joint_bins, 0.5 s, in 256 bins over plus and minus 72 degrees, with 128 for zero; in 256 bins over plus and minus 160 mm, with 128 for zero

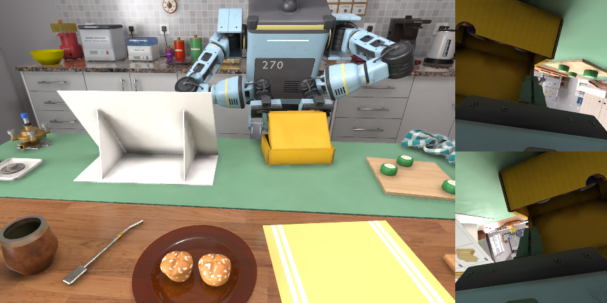R joints 74 33 -81 126 -13 -86 84, 513 -87 99, 91 8 -41, -6 100 6, 2. L joints 110 22 -119 126 7 -104 124, 494 102 100, 91 11 -41, -14 99 -5, 2. Torso joints 400. Base. Camera 1402 -170 442, -89 -6 -44, -7 100 0

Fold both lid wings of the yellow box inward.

127 128 126 127 123 129 129 9 127 127 126 127 124 126 130 9 129 128 128 128
